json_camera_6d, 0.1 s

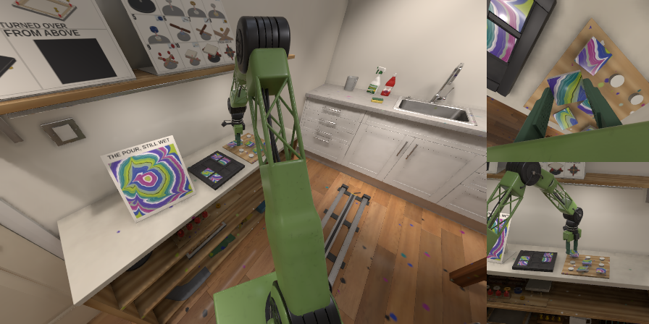R -36 -125 1043, 0 77 64, -20 -62 76, 53. Base. Camera 1482, 0 -78 -63
{"arm": {"position": [-0.036, -0.125, 1.043], "rotation": [-0.981, 0.129, -0.148, -0.196, -0.624, 0.756], "gripper": 0.053}, "base": [0.000, 0.000, 0.000]}

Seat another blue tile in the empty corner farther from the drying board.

{"arm": {"position": [-0.084, -0.100, 1.011], "rotation": [-1.000, -0.001, 0.003, 0.003, -0.633, 0.774], "gripper": 0.040}, "base": [0.000, 0.000, 0.000]}
